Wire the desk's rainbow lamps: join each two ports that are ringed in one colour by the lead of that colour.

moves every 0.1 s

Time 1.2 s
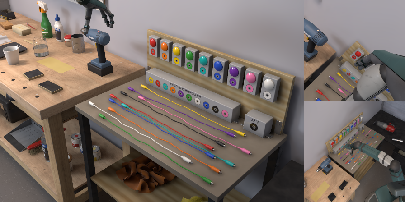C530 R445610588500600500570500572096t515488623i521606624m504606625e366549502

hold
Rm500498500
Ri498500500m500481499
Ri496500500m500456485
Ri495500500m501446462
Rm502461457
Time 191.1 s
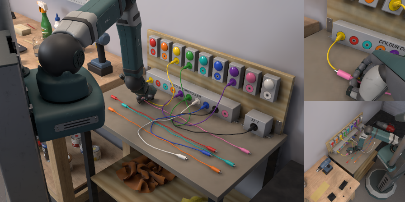C530 R490697588475591534579500561000t518539605i519556606m506544571e475565533

R498494498t501508496m500500497
R497487497i502491496m500500497
R497481498t501509495m500500497
R498481497
R499488498t501507497i500493496m500500497
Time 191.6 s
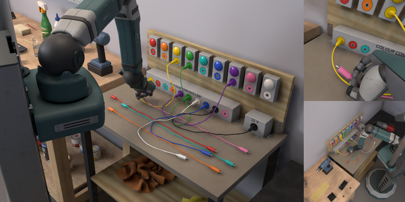C530 R489691587474591533579500561000t518539606i520554608m506544567e474558531

Rt500504499i499496498m500500497
R499500500
Rm500501498
hold
hold
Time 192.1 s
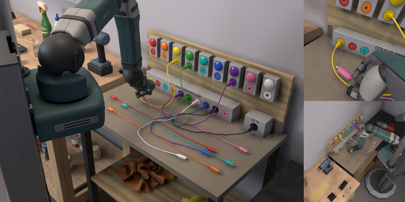C530 R489689587474591533579500561000t517539606i519554608m506545563e474557531

R503486498500506505500
R507472495499512511500
R512460490498518515500t501505497i501495497
R515459483496522517500
R521466470496523516500
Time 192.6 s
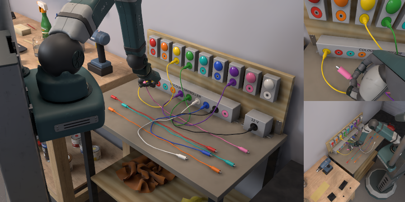C530 R494674582465585539591521537000t517539606i519554608m506545563e474543524

R527477458495523513500t501506497i501494497
R531488449495522511500t501507496i501493496
R533496446495520509500t501508496i502492496
R534500444495519507500t501509495i502491495
R535501445495519507500t501510494i502490494
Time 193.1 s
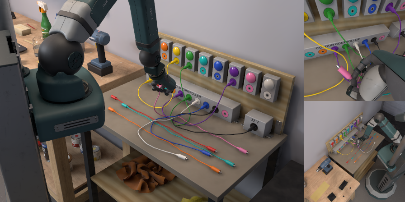C530 R509669556466583545593538500000t518539606i520554609m506545563e483532511

R539503447495520507500
R543505450496521507500
R547506454496521507500
R550507457496521508500
R554509461496521508500
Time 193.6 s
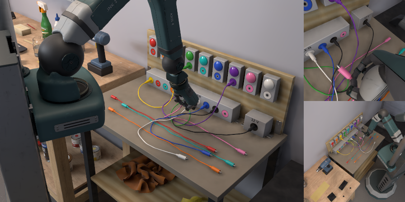C530 R531671534473582551580549465000t517539606i520554608m506545563e495532498

R556511464497520508500
R557512468498520508500
R556513471498520508500
R554515479499519507500
R550517490499516506500
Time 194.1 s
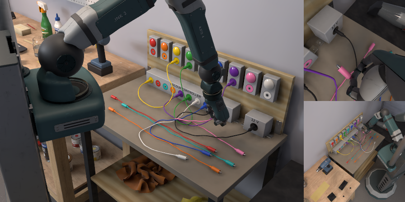C530 R560678522480580556555557439000t517539606i520554608m506545563e509543489

R537519507500509504500
R524519521
R510518527501501500500
R501516527
R493514524
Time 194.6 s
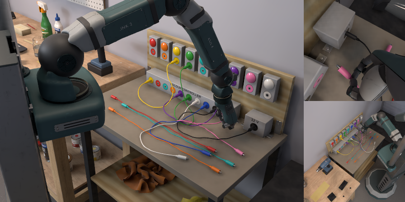C530 R568687533481579558550559436000t517539606i520554608m506545563e514557494

R489512521501500499500
R489511519501500500500t501507496i501493495
R492510517t501505498i500495497
R496506511
hold
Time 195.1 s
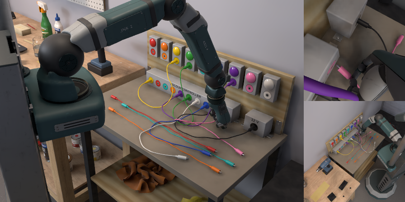C530 R564692540481579559550559437000t517539607i519554608m506545563e513562500

hold
R499500500
hold
hold
hold
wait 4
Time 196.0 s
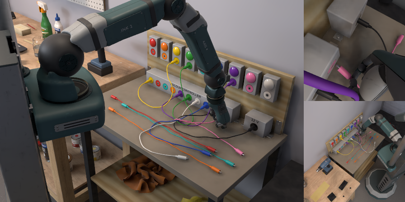C530 R563692541481579559550559437000t517539607i519554608m506545563e512562500

hold
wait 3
R501499500500499500500
R501499500499495500500
R502498499498491500500
R502497498498490500500
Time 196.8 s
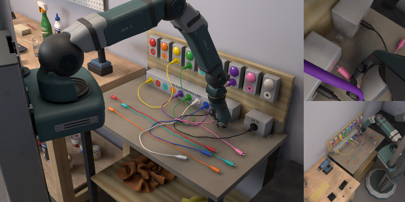C530 R564692540476580556555558440000t517539607i519554608m506545563e513562499

R503497499498489500500
R502497499498489501500
R502498499498490501500
R502498499499494501500
hold
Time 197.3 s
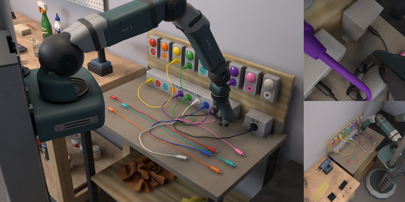C530 R564690540467581549563557447000t517539607i519554608m506545563e513563499

R500500500500500500500
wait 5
R502500502
R503500503
R503500503
R502498501
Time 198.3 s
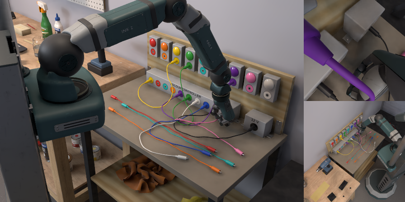C530 R565691540468581549563557447000t517539607i519554608m506545563e513564499

R503497501t501506497i501494497
Rt501507496i501493496
Rt502508495i502492495
Rt502509495i502491494
Rt502510494i502490493
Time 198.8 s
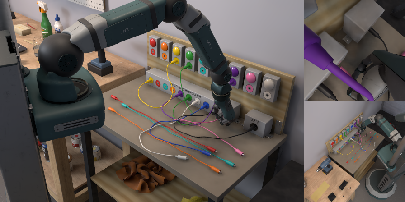C530 R565690540467581549563557447000t517539606i519555609m506545563e513563499

Rt502511494
R504499503i501489493
R506498505501499499500
R508498507
R508497507
